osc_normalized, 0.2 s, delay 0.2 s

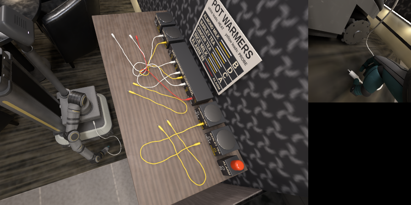R 124 -327 14, -5 10 -99, 89 45 0, 14, tips 14 21 90, 14 58 92, 6 37 62. Base. Camera 288 -558 1591, 26 34 -90, 94 -31 16

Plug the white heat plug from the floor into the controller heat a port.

[0.000, -0.001, -0.024, 0.000, 0.000, 0.000, 0.65, 0.000, 0.000, 0.000, 0.000, 0.000, 0.000, 0.000, 0.000, 0.000, 0.000, 0.000, 0.000]
